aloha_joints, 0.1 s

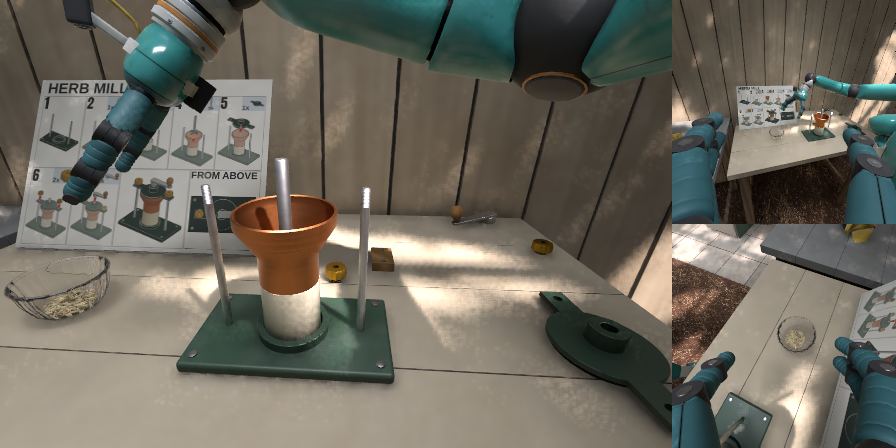R joints 80 34 -46 77 91 -72 54, 560 40 170, 6 63 -77, 100 -5 4, 110, tips 0 -64 146, 12 63 147, -12 63 146. L joints 13 44 82 117 -55 104 -109, 248 440 376, 68 -72 -11, -73 -69 0, 126, tips 0 75 145, 12 -74 147, -12 -74 147. Torso joints 468. Base. Head -26 23. Camera 191 -41 234, 83 -41 -39, -44 -90 0
[0.224, 0.773, 1.439, 2.038, -0.961, 1.810, -1.907, 1.00, 0.000, 0.075, 0.145, 0.012, -0.074, 0.147, -0.012, -0.074, 0.147, 1.401, 0.598, -0.805, 1.351, 1.588, -1.264, 0.937, 0.87, 0.000, -0.064, 0.146, 0.012, 0.063, 0.147, -0.012, 0.063, 0.146, 0.468, 0.000, 0.000, 0.000, -0.457, 0.398]

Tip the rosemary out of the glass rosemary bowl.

[0.224, 0.772, 1.439, 2.037, -0.960, 1.810, -1.908, 1.00, 0.000, 0.075, 0.145, 0.012, -0.074, 0.147, -0.012, -0.074, 0.147, 1.490, 0.426, -0.849, 1.033, 1.604, -1.309, 0.734, 0.87, 0.000, -0.064, 0.146, 0.012, 0.063, 0.147, -0.012, 0.063, 0.146, 0.468, 0.000, 0.000, 0.000, -0.455, 0.398]
